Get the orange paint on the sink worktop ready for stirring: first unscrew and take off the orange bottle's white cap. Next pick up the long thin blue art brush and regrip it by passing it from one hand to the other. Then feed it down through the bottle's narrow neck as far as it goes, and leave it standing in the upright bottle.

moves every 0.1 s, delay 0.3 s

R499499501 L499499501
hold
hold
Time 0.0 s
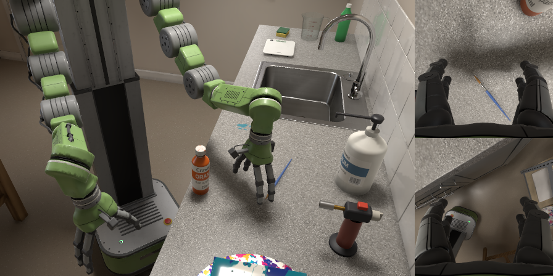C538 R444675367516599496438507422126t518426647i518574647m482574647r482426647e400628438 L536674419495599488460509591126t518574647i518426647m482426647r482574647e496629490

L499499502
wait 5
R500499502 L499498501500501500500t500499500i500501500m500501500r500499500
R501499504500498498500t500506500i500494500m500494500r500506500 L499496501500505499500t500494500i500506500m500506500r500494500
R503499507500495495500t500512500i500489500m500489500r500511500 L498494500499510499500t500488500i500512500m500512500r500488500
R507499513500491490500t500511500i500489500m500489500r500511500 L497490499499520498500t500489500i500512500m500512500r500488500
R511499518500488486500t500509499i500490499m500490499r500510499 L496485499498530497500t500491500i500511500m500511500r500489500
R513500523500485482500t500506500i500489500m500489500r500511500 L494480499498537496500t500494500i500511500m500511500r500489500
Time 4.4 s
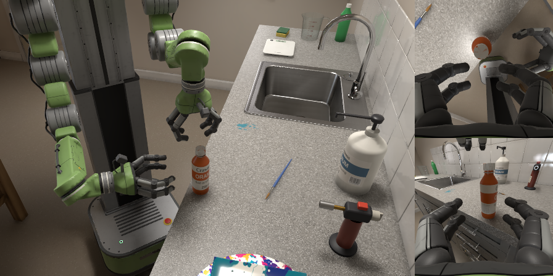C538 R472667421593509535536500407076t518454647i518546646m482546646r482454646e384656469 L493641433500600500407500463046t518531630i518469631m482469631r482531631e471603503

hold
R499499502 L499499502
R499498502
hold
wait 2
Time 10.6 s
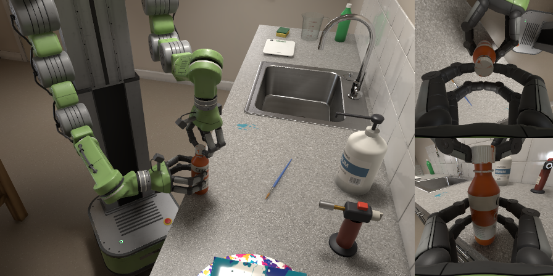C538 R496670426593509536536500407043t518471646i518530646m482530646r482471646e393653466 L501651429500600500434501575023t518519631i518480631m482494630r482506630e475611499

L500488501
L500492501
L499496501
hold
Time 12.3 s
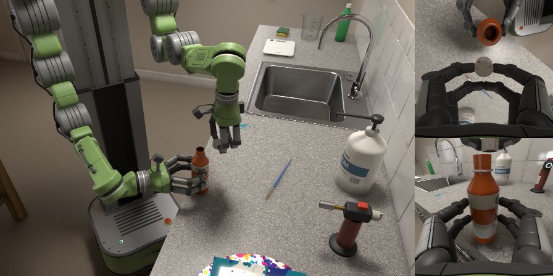C538 R495670425593509536536500407053t518466647i518535647m482535646r482466646e393654466 L515647429500600500478500598023t518519631i518480631m482494630r482506630e482603496

R468492489e490500497 L516525499500531500500e510512495
R474494492e493500497 L513537500500525500500e508522496
R483496494e496499497 L511546500499521499500
R491498498e498499497 L509551500499518499500
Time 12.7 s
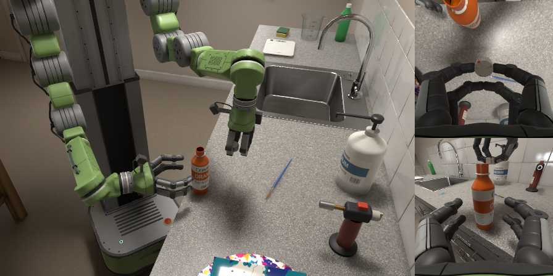C538 R483667421593509535535500406076t518454647i518545647m482546646r482455646e388655467 L526651427500600500537500593023t518519631i518480631m482494630r482506630e488603493

R497498500e500498497 L507550500499515500500
L505544501499511500500
L503535501499508499500
L501525501499504499500
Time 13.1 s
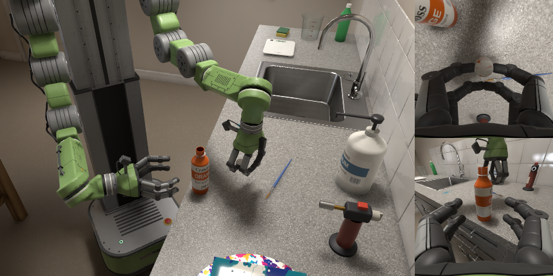C538 R475666418593509535535500406076t518454647i518546647m482546646r482455646e385655467 L531670427499600501566500575023t518519631i518480631m482494630r482506630e491612492

L499516501t500488493i500518491m500515490r500485490
L499508501t500496498i500507498m500506497r500494497
L499504501500501500500t500501500i500500501m500499500r500501500
Lt500501500i500499500
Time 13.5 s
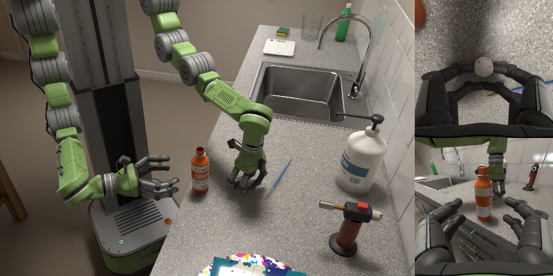C538 R475666418593509535536500407076t518454647i518546647m482546646r482455646e385654466 L533687427499600500575500566023t518519631i518480631m482494630r482506630e492619492

Lt500502500i500499500m500498500r500502500
Li500498499m500498500r500502500
Lt500505500i500495499m500493500r500507500
Lt500509499i500489498m500482500r500518500
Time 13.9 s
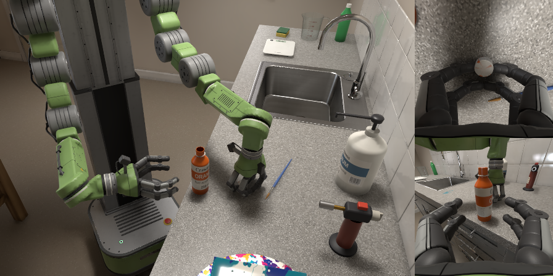C538 R475666418593509536536500407076t518454647i518546647m482546646r482455646e385654466 L533689426499600500576500565026t518521631i518478632m482493630r482507630e492620492

Lt500508500i500490500m500482500r500518500
Lt500503501i500495500
Rr500499500 Li500501500
Rt500496501i500504501m500504501r500495501 Lt500498500i500503500
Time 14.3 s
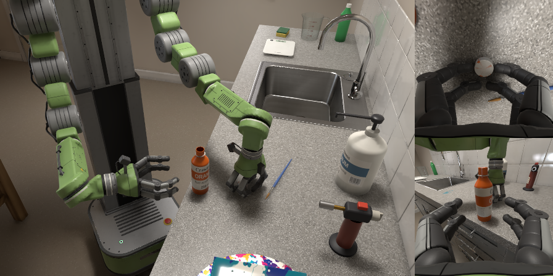C538 R475666418593509536536500407076t518454647i518546647m482546646r482455646e385654466 L533689427499600500576500565036t518526631i518473631m482486630r482514630e492620492

Rt500490502i500513502m500513502r500486502 Lt500498499i500504500
Rt500481501i500522501m500522501r500478501 Lt500499499
Rt500477499i500523499m500523499r500477499
Rt500484498
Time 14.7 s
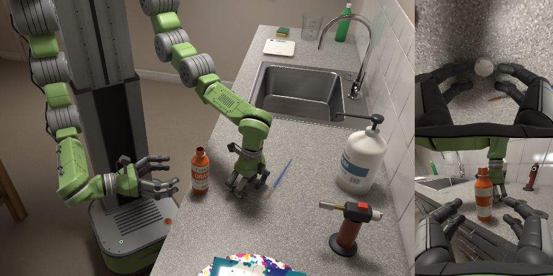C538 R475666418593509536536500407078t518453647i518547647m482547647r482453647e385654466 L533689427499600500576500565043t518529632i518469631m482473630r482527630e492620492

Rt500492499
Rt500497499
Rt500499500
hold
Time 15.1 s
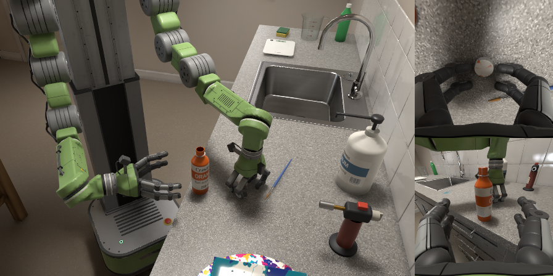C538 R475666418593509536536500407126t519429647i518571647m482572647r482428647e385654466 L533689427499600500576500565040t518528631i518472631m482473630r482527630e492620492

R501495500 L499495501
R503490499499499500500t500504500i500498500m500497500r500503500 L500490501
R507481497498498501500t500509500i500492500m500492500r500508500 L501483502500503499500
R511472495498497502500t500512500i500489500m500488500r500511500 L504477503502507499500
